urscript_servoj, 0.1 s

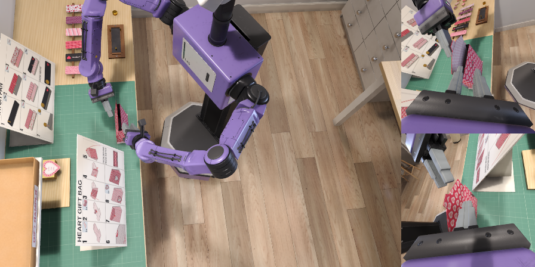R joints 132 28 10 112 53 -33 63, 478 -136 172, 15 70 -70, 95 -30 -10, 0. L joints 106 28 46 102 17 -29 42, 453 -37 176, -8 -83 -56, -76 41 -50, 26. Torso joints 826. Base. Camera 674 524 1638, -29 -23 -93, -78 62 9
servoj([2.3058, 0.4884, 0.1739, 1.9572, 0.9277, -0.5808, 1.1023]) # right
rq_move(255) # right
servoj([1.8532, 0.4861, 0.7946, 1.7735, 0.2882, -0.5078, 0.7331]) # left
rq_move(184) # left
set_torso([0.826])
set_base([0.000, 0.000, 0.0000])

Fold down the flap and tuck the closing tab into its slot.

servoj([2.4722, 0.6416, 0.2005, 2.1768, 0.9560, -0.2185, 0.8400]) # right
servoj([1.8851, 0.3806, 0.7458, 1.5387, 0.4261, -0.9171, 1.0669]) # left
set_base([0.000, 0.000, 0.0003])
